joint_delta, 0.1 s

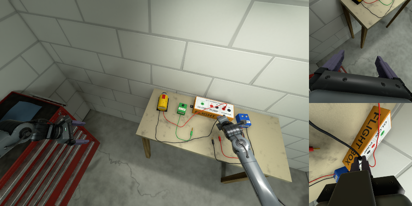R joints -5 24 10 82 -5 -36 -96, 526 -541 113, 66 -33 -67, 75 34 57, 11. L joints 79 50 -103 73 -43 24 -143, 588 277 230, 16 -54 -82, -98 -16 -9, 94. Torso joints 759. Base. Camera 229 -18 920, 54 -14 -83, -25 -97 0

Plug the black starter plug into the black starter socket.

R544447584494477452602489 L500500500499500500500500 B500500500
